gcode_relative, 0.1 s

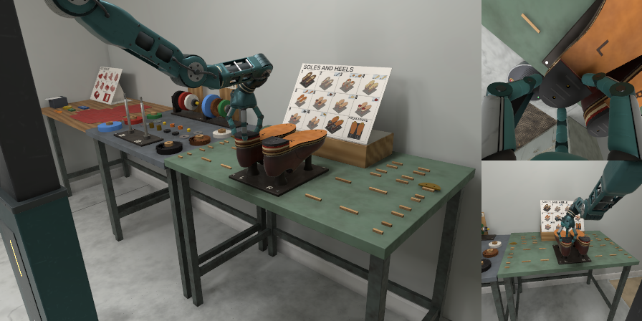R 593 -24 179, 0 0 -100, 20 -98 -1, 74, tips 0 -45 152, 40 23 152, -39 23 152. Base. Camera -317 -905 553, 66 66 -35, 69 -72 -6

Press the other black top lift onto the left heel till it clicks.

G91 G1 X0.0 Y0.0 Z0.0 A0.0 B0.0 C0.0 S68.2
M100 (thumb) 0.0 -4.9 0.1
M100 (index) -2.5 -1.4 0.0
